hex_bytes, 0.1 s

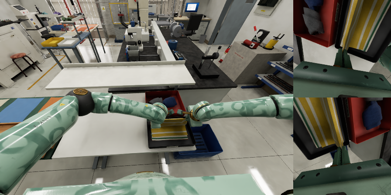R 262 555 317, 4 93 36, -6 -36 93, 3. L 43 554 306, -2 94 35, 5 35 -93, 3. Base. Head -3 48. Camera 687, 0 74 67, 100 0 0

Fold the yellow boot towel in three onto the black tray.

800800800800800800F37800800800800800800F1D800800800800800
